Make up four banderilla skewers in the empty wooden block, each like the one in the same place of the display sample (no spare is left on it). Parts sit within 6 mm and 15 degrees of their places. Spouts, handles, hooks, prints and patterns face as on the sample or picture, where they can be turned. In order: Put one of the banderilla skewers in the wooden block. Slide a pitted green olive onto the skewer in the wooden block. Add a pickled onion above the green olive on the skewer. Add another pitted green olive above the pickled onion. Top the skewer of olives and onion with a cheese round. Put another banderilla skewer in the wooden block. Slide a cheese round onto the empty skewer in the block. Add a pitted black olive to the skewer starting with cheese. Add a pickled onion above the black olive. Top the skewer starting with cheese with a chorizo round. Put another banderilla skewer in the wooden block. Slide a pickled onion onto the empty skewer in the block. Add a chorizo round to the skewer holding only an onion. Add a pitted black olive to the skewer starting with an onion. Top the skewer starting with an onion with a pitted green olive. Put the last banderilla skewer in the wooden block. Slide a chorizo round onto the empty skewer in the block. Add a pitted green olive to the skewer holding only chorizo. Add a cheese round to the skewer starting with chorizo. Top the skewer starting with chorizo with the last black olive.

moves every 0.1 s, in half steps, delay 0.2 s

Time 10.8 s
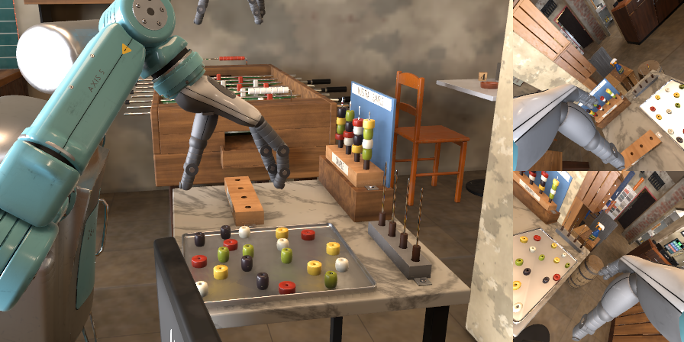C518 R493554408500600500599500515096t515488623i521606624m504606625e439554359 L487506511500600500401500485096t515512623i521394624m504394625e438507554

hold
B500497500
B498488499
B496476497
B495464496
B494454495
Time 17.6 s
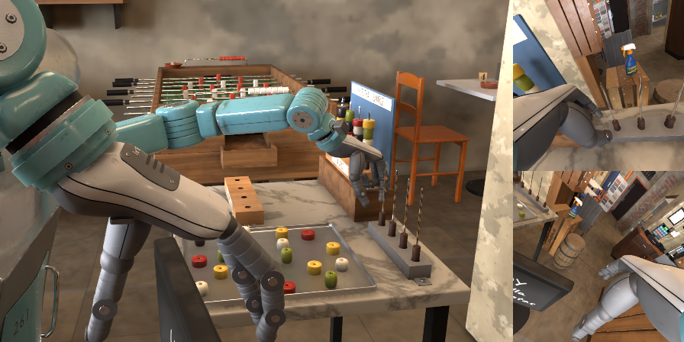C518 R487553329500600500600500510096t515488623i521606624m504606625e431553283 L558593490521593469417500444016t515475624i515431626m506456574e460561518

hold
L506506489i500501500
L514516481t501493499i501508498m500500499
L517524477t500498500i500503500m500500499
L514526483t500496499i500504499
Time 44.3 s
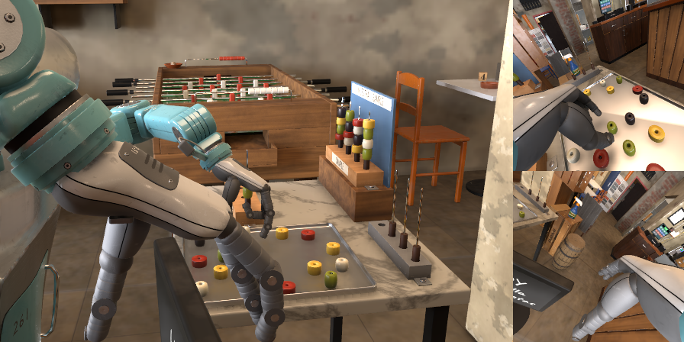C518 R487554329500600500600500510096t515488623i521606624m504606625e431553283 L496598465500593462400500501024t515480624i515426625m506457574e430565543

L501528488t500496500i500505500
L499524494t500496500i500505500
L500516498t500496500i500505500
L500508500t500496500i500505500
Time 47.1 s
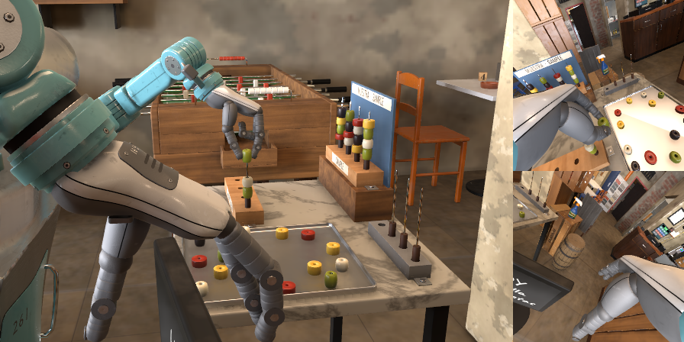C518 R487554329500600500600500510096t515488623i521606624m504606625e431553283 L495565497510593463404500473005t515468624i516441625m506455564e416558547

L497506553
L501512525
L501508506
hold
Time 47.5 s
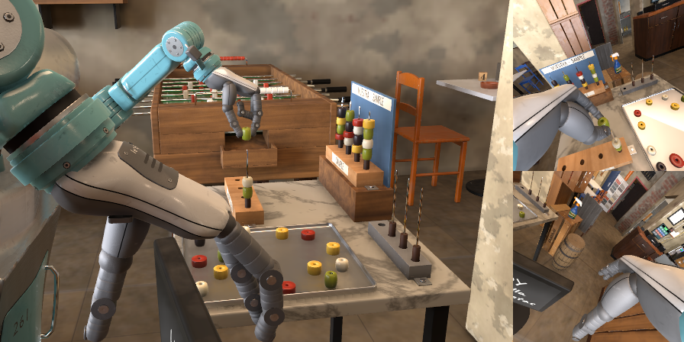C518 R487553329500600500600500510096t515488623i521606624m504606625e431553283 L495563510512593465406500467005t515468624i516441626m506455564e412560548

hold
hold
L502506488
L503512478
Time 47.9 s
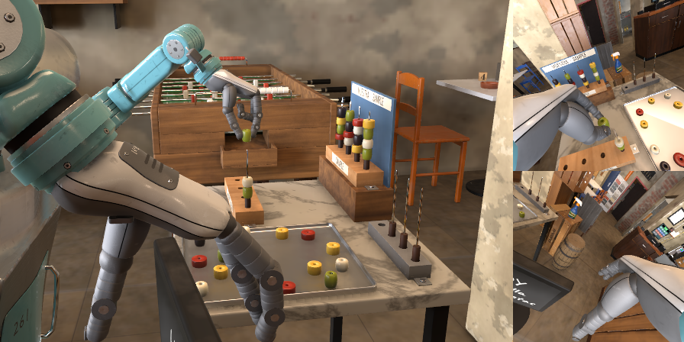C518 R487554329500600500600500510096t515488623i521606624m504606625e431553283 L495563510512593465406500467005t515468624i516441625m506455564e412560548

L502516480
L500518490
L500518498
L500520500
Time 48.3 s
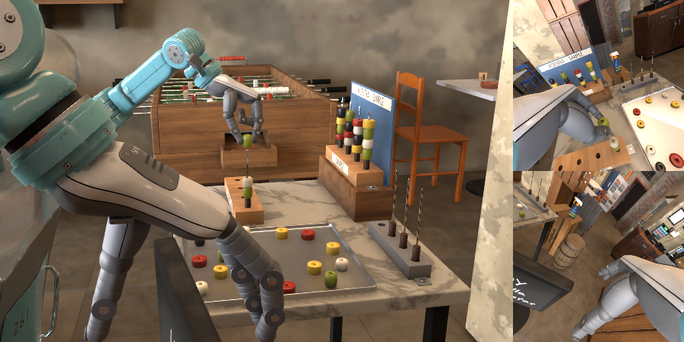C518 R487554329500600500600500510096t515488623i521606624m504606625e431553283 L495566507512593465406500467005t515468624i516441626m506455564e412560548

L500530502
L500542502
L500556500
L500564500
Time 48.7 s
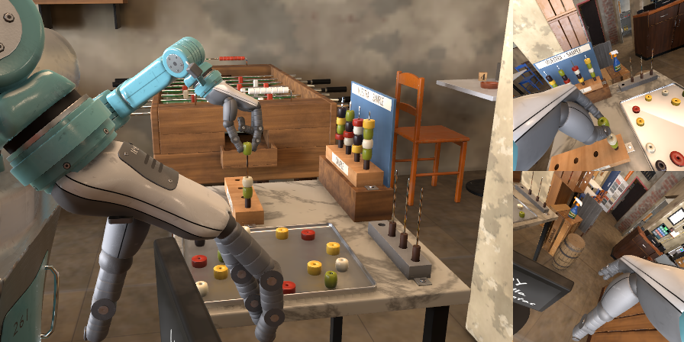C518 R487553329500600500600500510096t515488623i521606624m504606625e431553283 L495571507513593465406501467005t516468624i516441625m506455564e410562548

L500554500
L500538500
L500522500
hold
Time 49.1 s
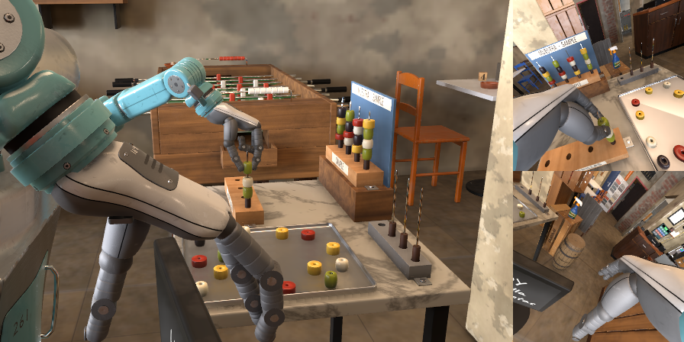C518 R487554329500600500600500510096t515488623i521606624m504606625e431553283 L495581507513593465406500467005t516468624i516441625m506455564e407565549

hold
Lt501490497i501509497m500500499
L500502502t500497499i500503499
L500500502t500501500i500499500m500500501
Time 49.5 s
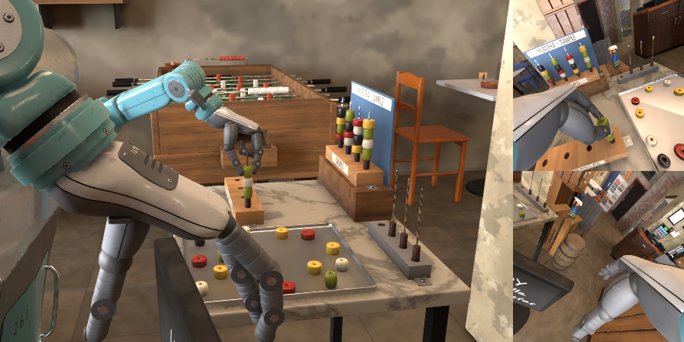C518 R487554329500600500600500510096t515488623i521606624m504606625e431553283 L495582507513593465406500467005t516468624i516441625m506455563e406565549

Lt500501500i500499500m500500501
L500498500t500502500i500498500
L500492498t500502500i500498500
L503476497500498500500t500505500i500493500m500500501
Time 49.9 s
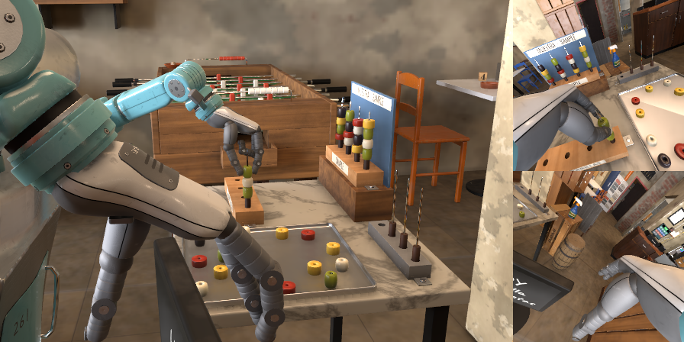C518 R487554329500600500600500510096t515488623i521606624m504606625e431553283 L495582507512593465406500467008t516470624i516439626m506455564e406565549

L508464491500494500500t500510500i500489500m500501505
L525470469500490500500t500511500i500488500m500500505
L543490444500484500500m500501506e566474487
L551524431500480500500m500500505e571480482
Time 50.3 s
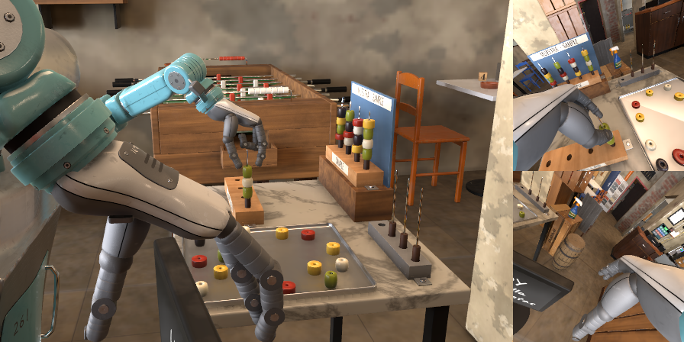C518 R487553329500600500600500510096t515488623i521606624m504606625e431553283 L499576503514593465407500462024t515480624i516426626m506456569e412563548

L549550435500478500500m500500504e568488480
L540572445500480500500m500500503
L532580454500480498500
L521576468500484498500
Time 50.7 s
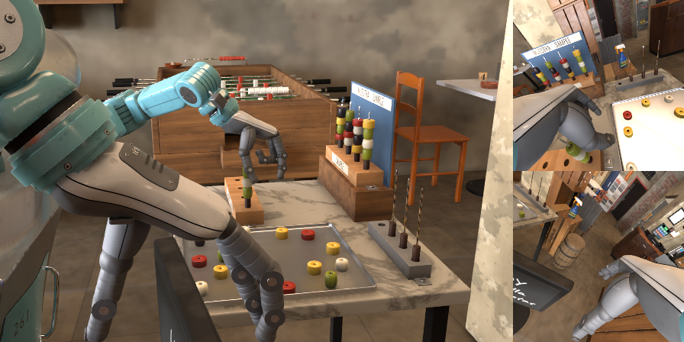C518 R487553329500600500600500510096t515488623i521606624m504606625e431553283 L508587490519593468414500449027t515483624i516424626m506456574e426560544

L512564482500490500500
L506540493
L502518498
L500504500
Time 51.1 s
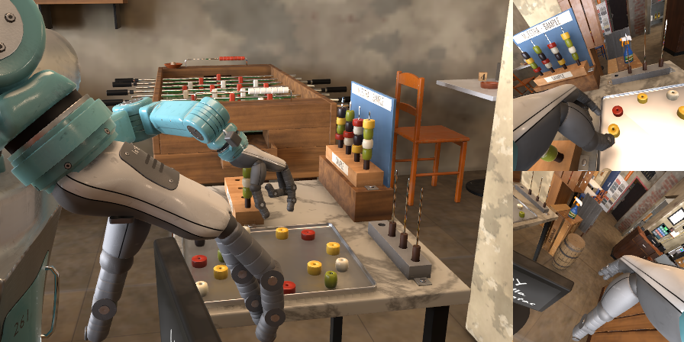C518 R487553329500600500600500510096t515488623i521606624m504606625e431553283 L510598487521593469417500444028t515483624i516424626m506457574e431564542

L500502502
hold
hold
hold
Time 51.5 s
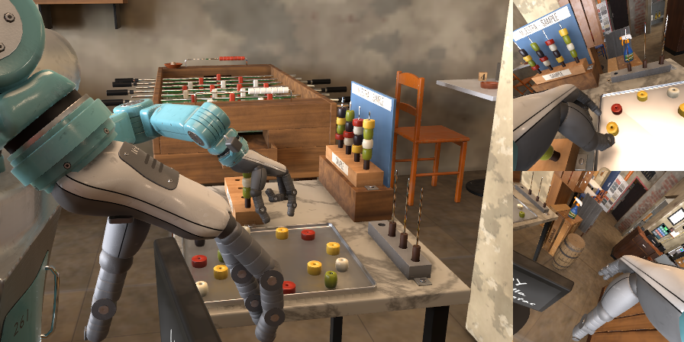C518 R487554329500600500600500510096t515488623i521606624m504606625e431553283 L511599487521593469417500444028t515483624i516424626m506457574e431564542

L504508493t500495500i500506500
L509518488
L509528488t500495500i500506500
L508530491t500496500i500506500
L503526495t500496500i500506500
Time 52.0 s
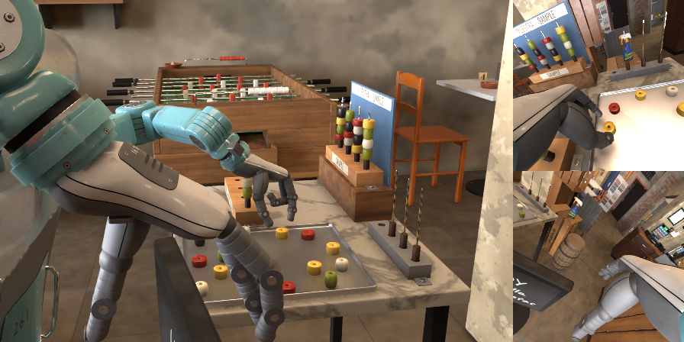C518 R487554329500600500600500510096t515488623i521606624m504606625e431553283 L512602485521593469417500444020t516478624i516430626m506457574e433565541

L500520498t500496500i500506500
Lt500496500i500506500
Lt499496500i500506500
Lt500499500i500503499
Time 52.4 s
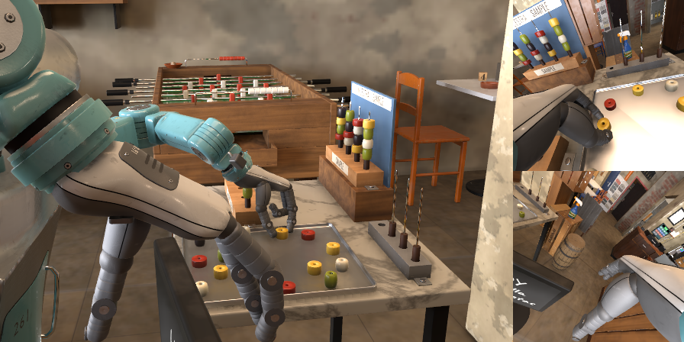C518 R487554329500600500600500510096t515488623i521606624m504606625e431553283 L512606484521593469417500444012t516474624i516437626m506457574e434567541

Lt500494498i501507497m500500499
Lt501488497i502512496m500500497
Lt501484495i502514495
Lt501485496m500500497
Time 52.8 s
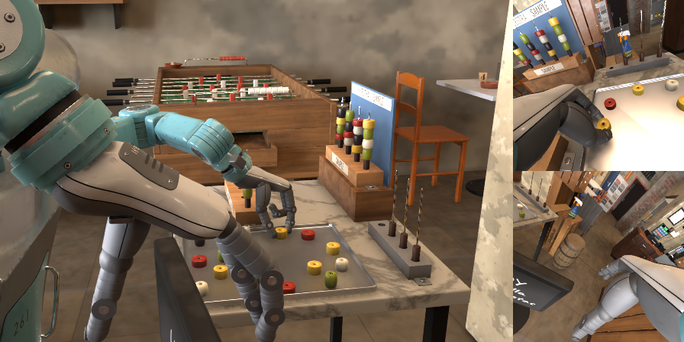C518 R487554329500600500600500510096t515488623i521606624m504606625e431553283 L512606484521593469417500444010t516473624i516440625m506456573e434567541

Lt501485496i502514495m500500497
Lm500500497
Lm500500497
hold
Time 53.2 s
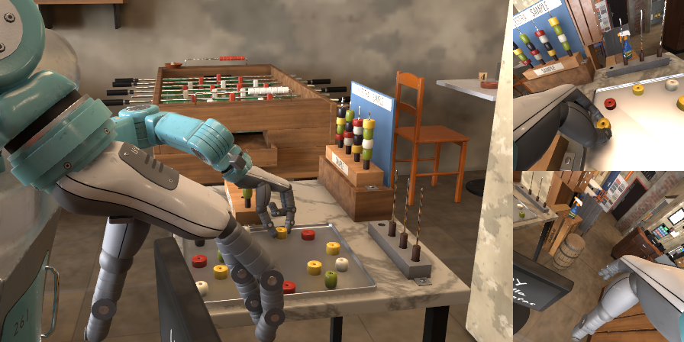C518 R487554329500600500600500510096t515488623i521606624m504606625e431553283 L512606484521593469417500444009t516472624i516440625m507456569e434567541

L500488502m500500497
L499468504500502500500
L493442513500506500500m500500497e482476506
L482422527500510500500e464474515
L473408539500514500500m500499498e451472518
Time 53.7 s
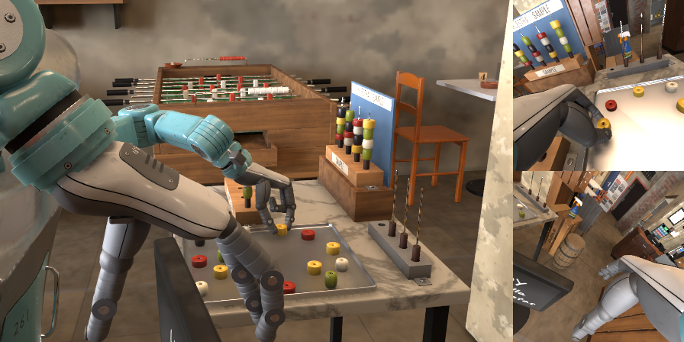C518 R487554329500600500600500510096t515488623i521606624m504606625e431553283 L512602485520593469417500445009t516472624i516440625m507456566e432565542

L470408547500516500500
L469404549500516500500
L467408550500516500500
L466408552500516500500
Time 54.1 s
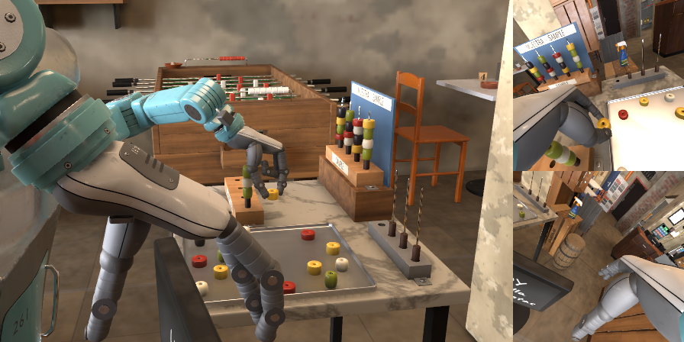C518 R487553329500600500600500510096t515488623i521606624m504606625e430553283 L506583493518593467412500453010t516472624i516440625m507455564e423560545

L464412556500516500500
L464432556500514500500
L464468552500510500500
L475494540500506502500
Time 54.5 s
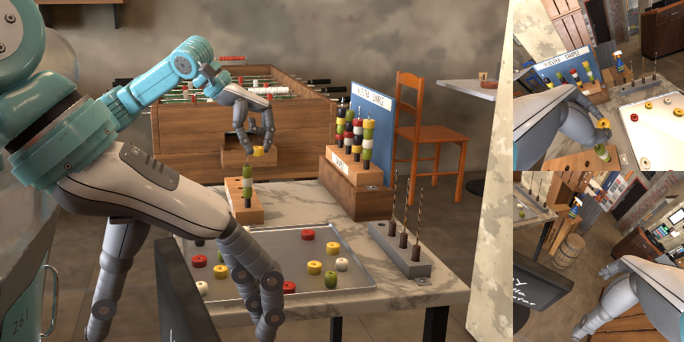C518 R487554329500600500600500510096t515488623i521606624m504606625e431553283 L499564504514593465407501463010t516472624i516440625m507455564e416558547

L488506520
hold
hold
hold
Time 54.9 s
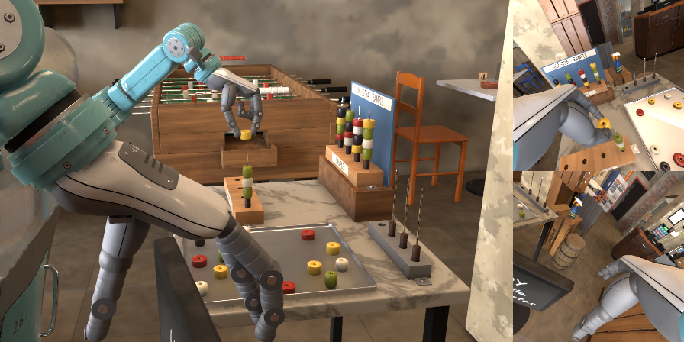C518 R487554329500600500600500510096t515488623i521606624m504606625e431553283 L495563511512593464406500467010t516472624i516440625m507455564e412560548

L504508489
L507514477
L505516478
L502516488
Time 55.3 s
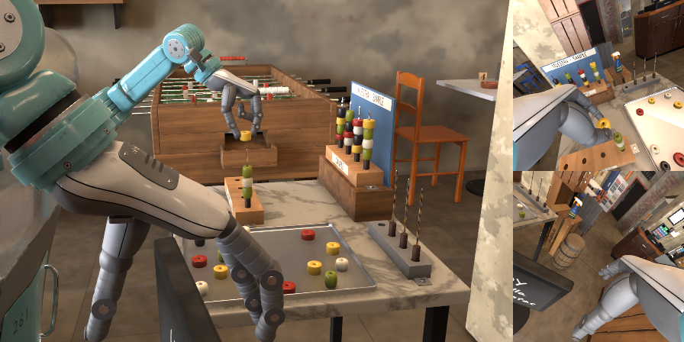C518 R487553329500600500600500510096t515488623i521606624m504606625e431553283 L495564509512593465406500467010t516472624i516440625m507455564e413560548

L501518496
L500518498
L500518500
L500522500
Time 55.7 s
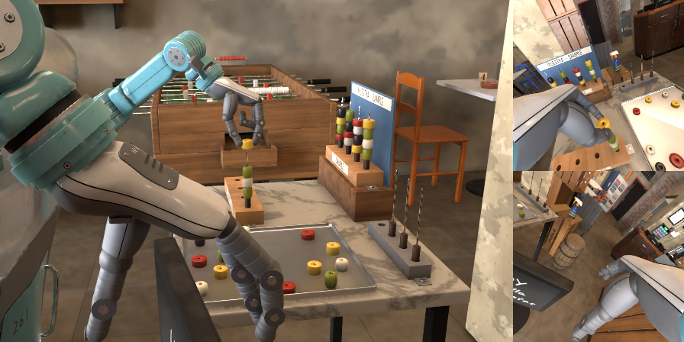C518 R487554329500600500600500510096t515488623i521606624m504606625e431553283 L496568507512593465406500467010t516472624i516440625m507455564e412561548

L500532500
L500542500
L500540502
L500530502
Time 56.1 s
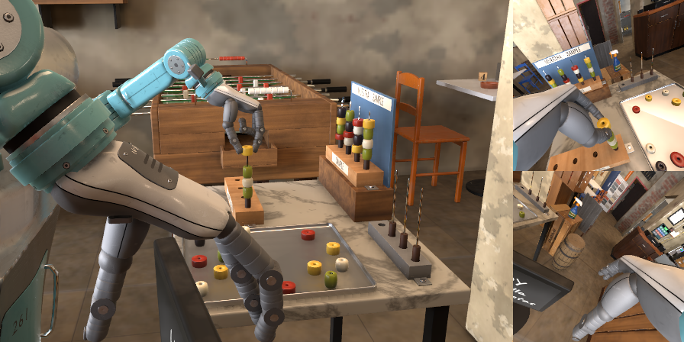C518 R487553329500600500600500510096t515488623i521606624m504606625e431553283 L496572507512593465406500467009t516472624i516440625m507455564e410563548

L500518500
hold
hold
L500504500t500489497i502510497m500500499
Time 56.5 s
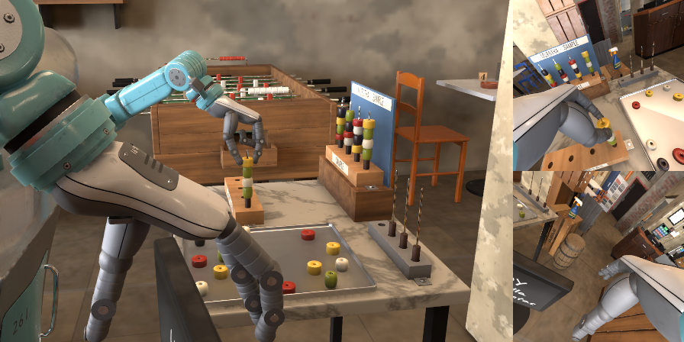C518 R487554329500600500600500510096t515488623i521606624m504606625e431553283 L496576507512593464406500467009t516472624i516440625m507455564e408564549

L502502500t500496499i501503499m500500499
Lt500501500i500499500m500500501
L500500500t500501500m500500501
L500498500t500502500i500499500
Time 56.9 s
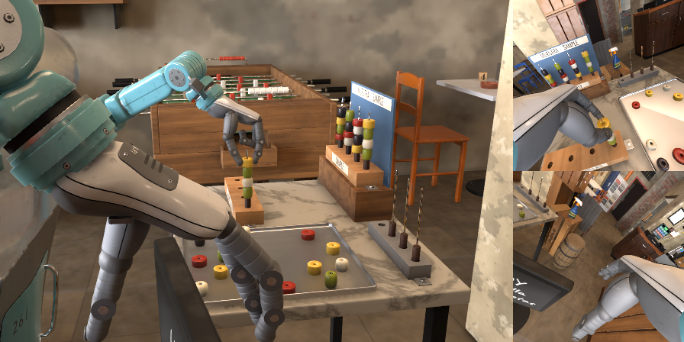C518 R487554329500600500600500510096t515488623i521606624m504606625e431553283 L496576507512593464406500467011t517473624i516439625m507455563e409564549

L500492498t500502500i500498500
L503476495500498500500t500505500i500493500m500500501
L509464486500496498500t499505500i499492500m500502504
L529478461500490498500t499502500m500501503e547476492
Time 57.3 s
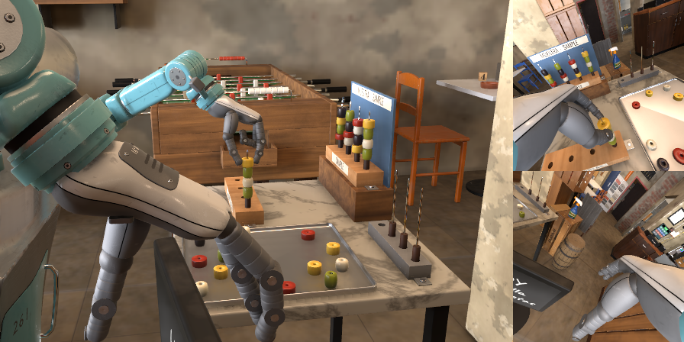C518 R487554329500600500600500510096t515488623i521606624m504606625e431553283 L496575507512593465406499467014t516475624i516437625m507455564e410563548

L550502437500486500500t499499500m499500506e569472484
L568518431500482500500m499500506
L581528437500482500500i500499500m500500502
L588532449500482500500m500500502
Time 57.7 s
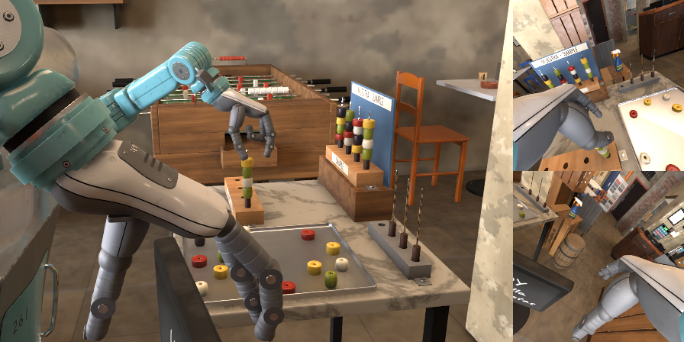C518 R487554329500600500600500510096t515488623i521606624m504606625e431553283 L503573498515593466408500460020t515478624i515430625m506456569e423558545

L594532461500482500500m500500502
L598532470500480498500
L600532474500480498500m500500502e574494448
L601532478500482498500
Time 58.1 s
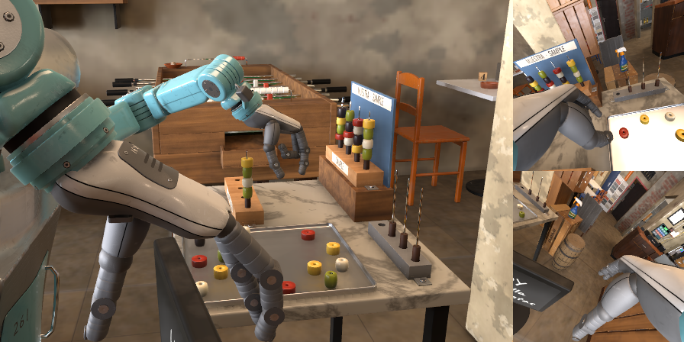C518 R487553329500600500600500510096t515488623i521606624m504606625e431553283 L522579488519593468415499448020t515477624i515428625m506457572e441557535

L603530479500482498500
L601534478500480498500
L597534478500482498500
L582534479500486498500
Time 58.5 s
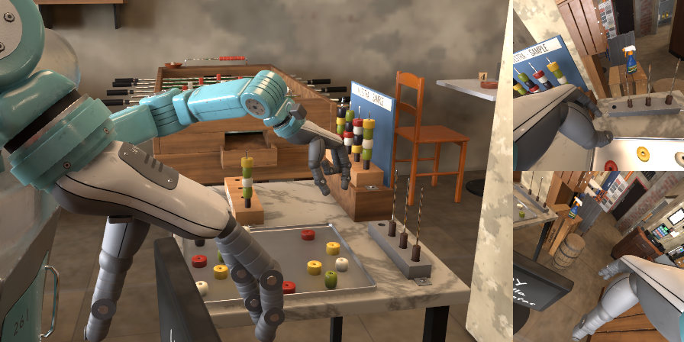C518 R487553329500600500600500510096t515488623i521606624m504606625e431553283 L545586482524593471423500436020t515477624i515428625m506457574e456557522

L565530483500490498500e539506441
L539520490
L515508497
L502504500500500500500
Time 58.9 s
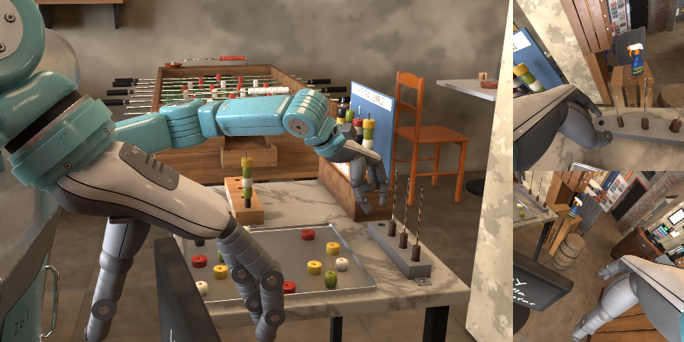C518 R487553329500600500600500510096t515488623i521606624m504606625e431553283 L559592478526593473428500430020t515477624i515428625m506457574e465558509

hold
hold
L510508490t500498500i500503500
L520516482t500496500i500505500
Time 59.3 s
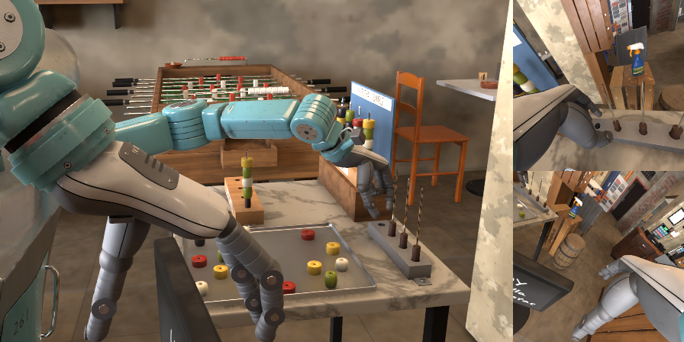C518 R487554329500600500600500510096t515488623i521606624m504606625e431553283 L559593478526593473428500430020t515477624i515428625m506457574e465559509

L521524478i500505500
L515526485t500501500i500501500
L508524493t500496499i501505499
L503516497t500499500i500502500
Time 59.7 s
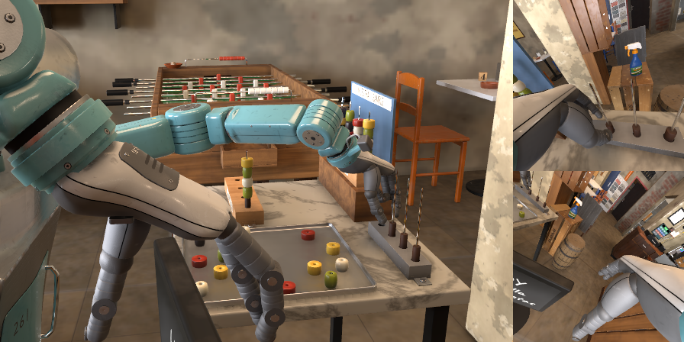C518 R487554329500600500600500510096t515488623i521606624m504606625e431553283 L563596474526593473428500430014t516474624i515433625m506457574e468561504

L500508500i500502500
Lt500494499i500507498m500500498
Lt499500500i500501500m500500501
Lt500495499i500504499m500500499
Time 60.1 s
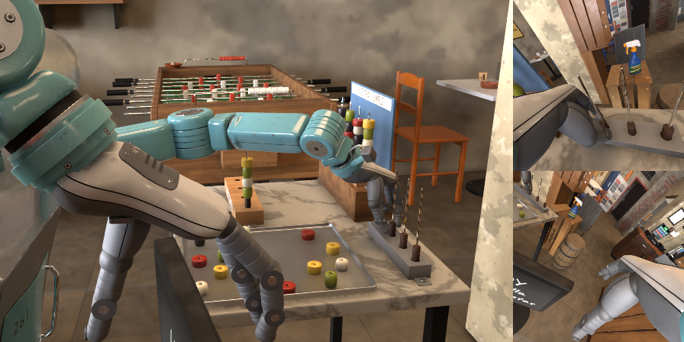C518 R487554329500600500600500510096t515488623i521606624m504606625e431553283 L563599474526593473428500430012t516473624i516435625m506457574e468562504

Lt500502501i500496501m500500501
Lt500498501i500502501
Lt500498501
Lt500496500i500504500
Lt500495500i501506500
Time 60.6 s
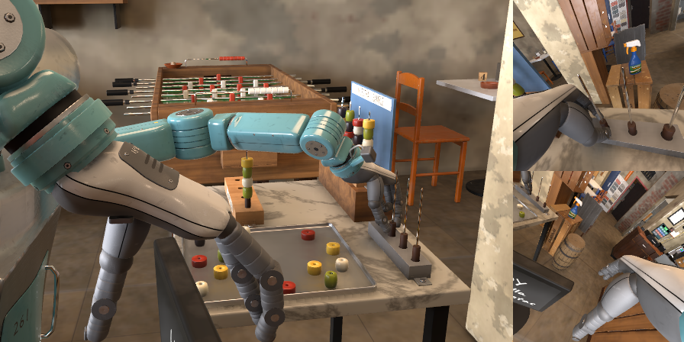C518 R487554329500600500600500510096t515488623i521606624m504606625e431553283 L563599474526593473428500430007t515469624i516438626m506457574e468562504

Lt500495500
Lt500499500i500501500
Lt500496498i500504498
Lt501492497i501508496m500500497
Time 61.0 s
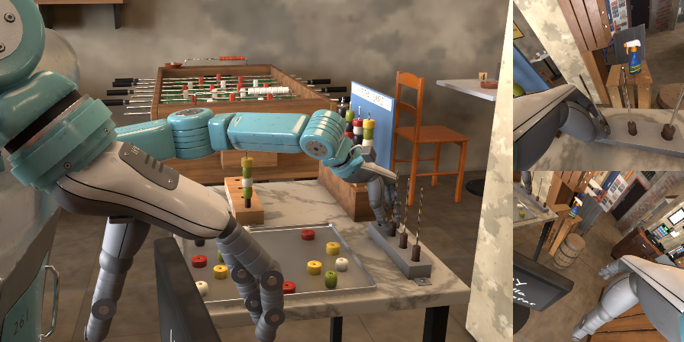C518 R487554329500600500600500510096t515488623i521606624m504606625e431553283 L563599474526593473428500430002t515467625i516441626m506457574e468562504

Lt501490497i502510496
Lm500500497
Li501509497m500500497
Lm500500497
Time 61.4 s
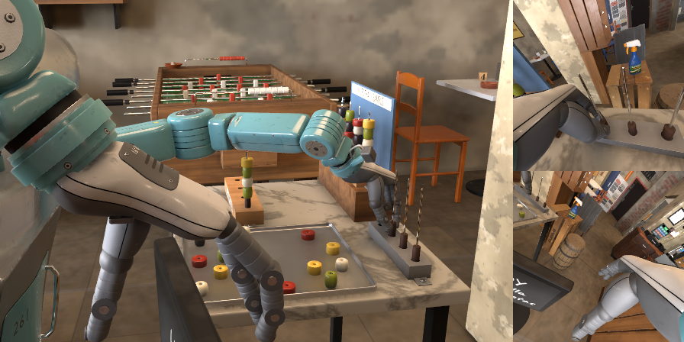C518 R487554329500600500600500510096t515488623i521606624m504606625e431553283 L563599474526593473428500430001t516466624i517443625m506457571e468562504

Lm500500497
hold
Lm500500497
L500498500
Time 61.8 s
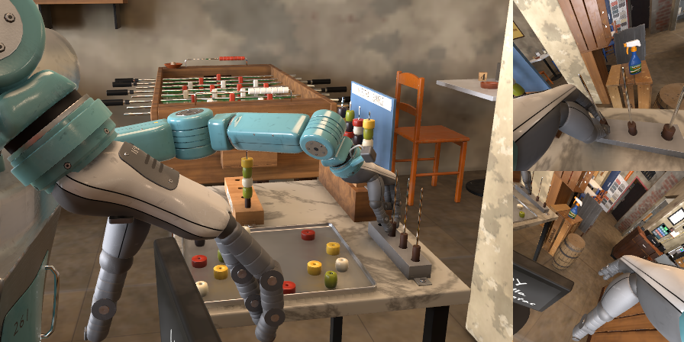C518 R487554329500600500600500510096t515488623i521606624m504606625e431553283 L563599474526593473428500430001t515466624i516443625m506456567e468562504

L500484500m500500497
L500466498
L500454498
L497452503m500499498
L478458526500506500500
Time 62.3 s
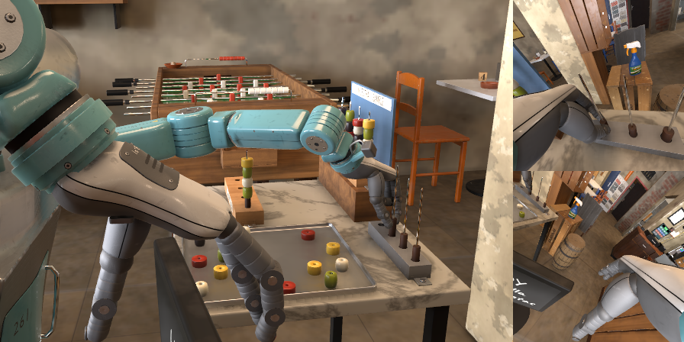C518 R487554329500600500600500510096t515488623i521606624m504606625e431553283 L563595474526593473428500430001t515466624i516443625m507456564e468560503

L457468550500510500500e461486569
L440480573500514500500e441492594
L430492581500516500500
L424498586500518500500
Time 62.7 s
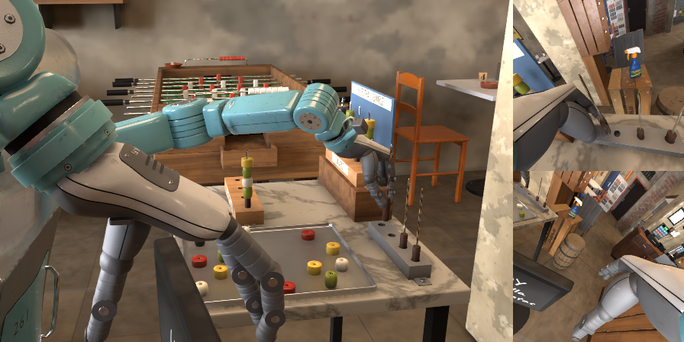C518 R487554329500600500600500510096t515488623i521606624m504606625e431553283 L558587481525593472425500434002t516466624i516443625m507455563e461557515

L423500584500518502500
L419500581500518502500
L415502574500516502500
L410502567500516502500
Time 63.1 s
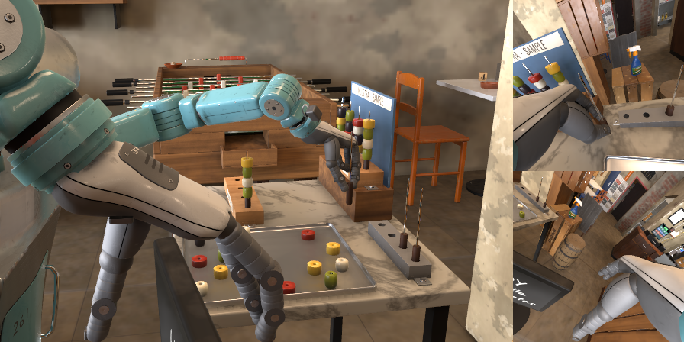C518 R487554329500600500600500510096t515488623i521606624m504606625e431553283 L542586498522593470418501443002t516466624i516443625m507455563e445560533

L406502560500518502500
L401502555500518500500e399510544
L398502548500516500500
L396502545498516502500
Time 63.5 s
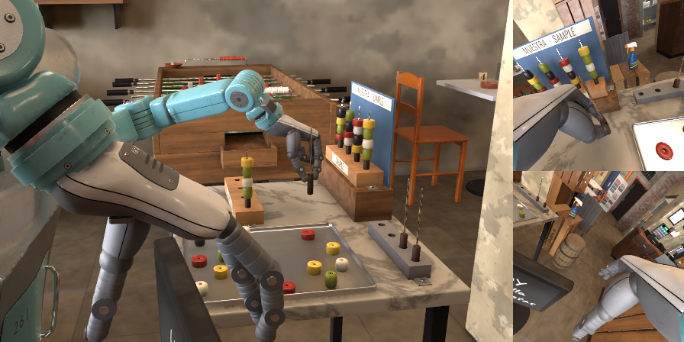C518 R487554329500600500600500510096t515488623i521606624m504606625e431553283 L523586512518593467411501454002t516466624i516443625m507455563e424563545

L399504542500516502500
L412510537500514502500
L431514528500510502500
L460514516
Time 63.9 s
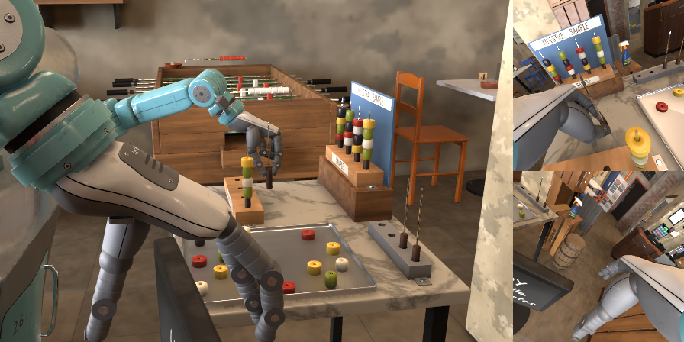C518 R487554329500600500600500510096t515488623i521606624m504606625e431553283 L500587522514593465406501465002t516466624i516443625m507455563e403567549

L486510507
L500506502
hold
hold
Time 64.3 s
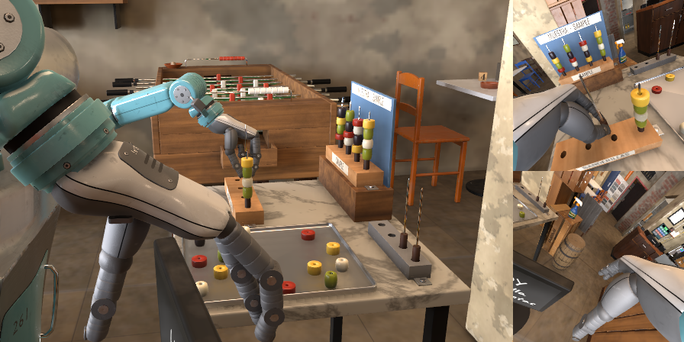C518 R487554329500600500600500510096t515488623i521606624m504606625e431553283 L494589524513593465406500467002t516466624i516443625m507455563e397568549

hold
L493506492498500502500
L489510485
L490516488498500502500
L497518495
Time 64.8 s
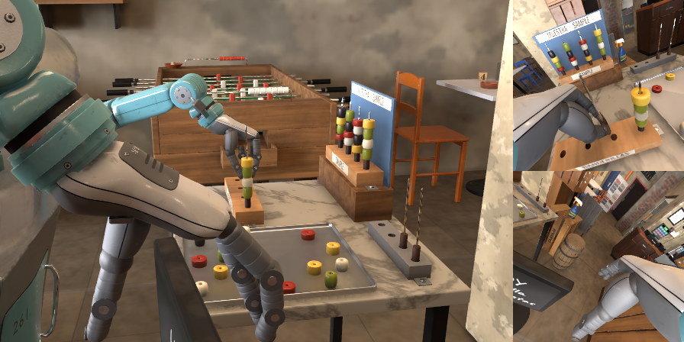C518 R487554329500600500600500510096t515488623i521606624m504606625e431553283 L494590523512593464406499467002t516466624i516443625m507455563e397568549

L500522500
L500524500
L498528500
L500528500
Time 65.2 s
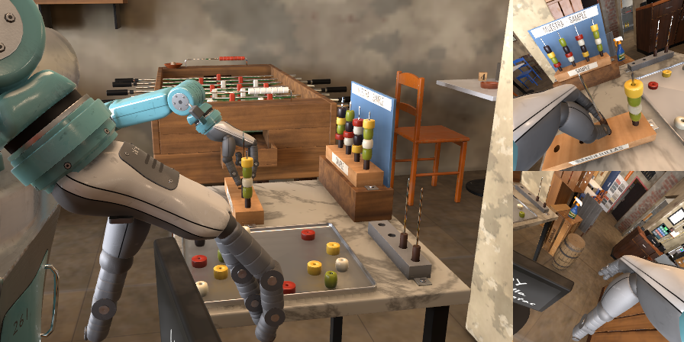C518 R487554329500600500600500510096t515488623i521606624m504606625e431553283 L493594522511592463406498467002t516466624i516443625m507455563e395569549

L500518500
L500506500
hold
hold
